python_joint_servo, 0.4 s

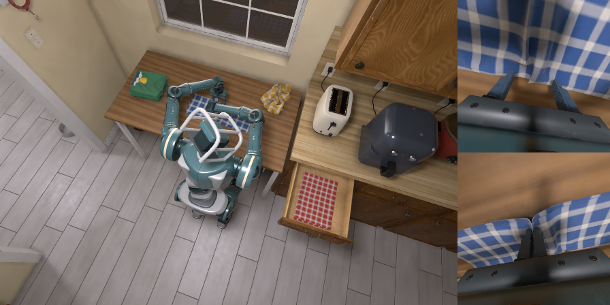R joints 98 -10 -108 80 -97 72 -87, 443 136 839, 30 2 -95, 0 100 2, 4. L joints 94 26 -105 69 -82 78 -138, 571 165 841, 1 0 -100, 0 100 0, 73. Torso joints 313. Base. Camera -411 -260 2278, 40 14 -91, 36 -93 2
right.servo_j([1.706, -0.182, -1.880, 1.396, -1.691, 1.254, -1.511])
right.gripper.move(0.004)
left.servo_j([1.643, 0.454, -1.835, 1.213, -1.434, 1.369, -2.400])
left.gripper.move(0.073)
torso.move(0.313)
base.move(0.000, 0.000, 0.000)

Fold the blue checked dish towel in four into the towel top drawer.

right.servo_j([1.716, -0.185, -1.900, 1.432, -1.739, 1.240, -1.454])
right.gripper.move(0.005)
left.servo_j([1.608, 0.448, -1.844, 1.201, -1.452, 1.336, -2.402])
